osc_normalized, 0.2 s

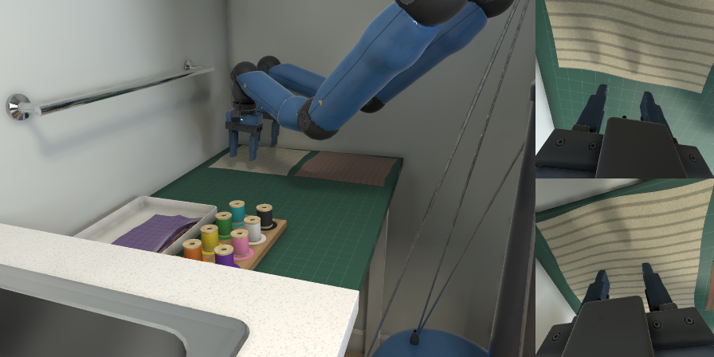R 672 -148 55, 7 3 -100, -98 -20 -8, 50. L 636 14 55, 8 3 -100, -98 -20 -8, 50. Base. Camera -148 980 437, 55 -76 -35, -82 -58 -3

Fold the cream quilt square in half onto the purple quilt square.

[0.035, -0.102, -0.064, -0.032, 0.053, 0.037, -0.06, 0.027, -0.106, -0.062, -0.010, 0.069, 0.038, -0.07, 0.000, 0.000, 0.000]
